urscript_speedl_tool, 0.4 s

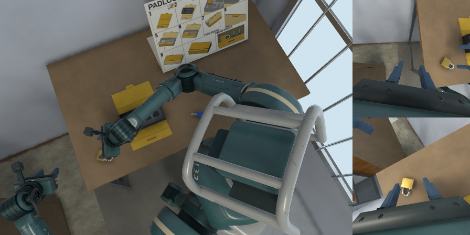R -267 959 175, -53 84 -10, -15 2 99, 60. L -429 917 79, -7 87 49, 99 0 13, 42. Base. Camera 1030, 1 96 29, 100 -1 0

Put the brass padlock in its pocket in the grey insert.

speedl(in_tool([0.018, -0.039, 0.026, -0.47, 0.01, 0.76]), a=5) # right
rq_move(115) # right
speedl(in_tool([0.000, 0.000, 0.000, 0.00, 0.00, 0.00]), a=5) # left
rq_move(159) # left
set_base([0.000, 0.000, 0.000])
